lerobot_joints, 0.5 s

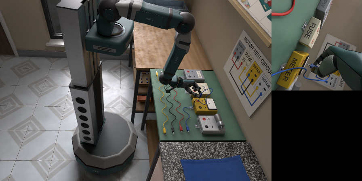R joints -5 88 101 -87 -74, 604 23 888, 79 -51 -34, 56 82 8, 0, tips 16 36 124, 17 58 125, 7 44 63. Torso joints 860. Base. Camera 303 -863 1762, -7 68 -73, 98 19 8
{"j1.pos": -5.4, "j2.pos": 87.7, "j3.pos": 101.3, "j4.pos": -86.5, "j5.pos": -74.0, "grip.pos": 0, "thumb_x.pos": 15.7, "thumb_y.pos": 36.3, "thumb_z.pos": 123.6, "index_x.pos": 16.5, "index_y.pos": 57.7, "index_z.pos": 124.8, "middle_x.pos": 6.5, "middle_y.pos": 44.0, "middle_z.pos": 62.8, "t1.pos": 859.9, "forward.pos": 0.0, "left.pos": 0.0, "turn_left.pos": 0.0}

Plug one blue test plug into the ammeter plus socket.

{"j1.pos": -5.4, "j2.pos": 89.6, "j3.pos": 99.3, "j4.pos": -86.4, "j5.pos": -74.0, "grip.pos": 0, "thumb_x.pos": 19.7, "thumb_y.pos": 63.3, "thumb_z.pos": 110.6, "index_x.pos": 21.2, "index_y.pos": 30.0, "index_z.pos": 111.0, "middle_x.pos": 6.5, "middle_y.pos": 45.0, "middle_z.pos": 62.8, "t1.pos": 859.9, "forward.pos": 0.0, "left.pos": 0.0, "turn_left.pos": 0.0}
